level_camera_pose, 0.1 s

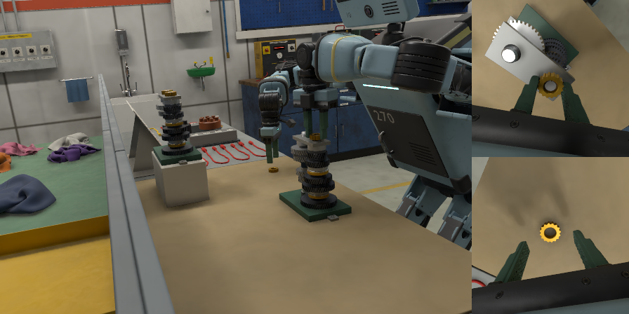R 104 419 1507, 0 100 0, -36 0 -93, 68. L 198 252 1110, 0 100 0, 70 0 -71, 36. Base. Camera 475, -2 26 97, 100 8 0
R526605627500600500464500407068 L549563528500600500570500429036 B500500500

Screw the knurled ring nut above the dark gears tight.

L550563528499600500529501404024
